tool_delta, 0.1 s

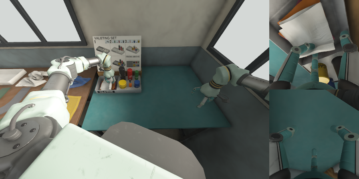R 449 524 340, 0 100 0, -100 0 8, 100, tips 0 -58 147, 51 29 147, -50 29 147. L -217 597 587, 0 100 0, -3 0 100, 52, tips 0 85 146, 8 -1 145, -9 -2 145. Base. Head 22 50. Camera 654, 0 77 64, 100 0 0

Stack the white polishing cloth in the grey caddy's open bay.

R500500500500500500501t500500500i500500500m500500499 L500500500500500500509t500500500i505493502m495494500
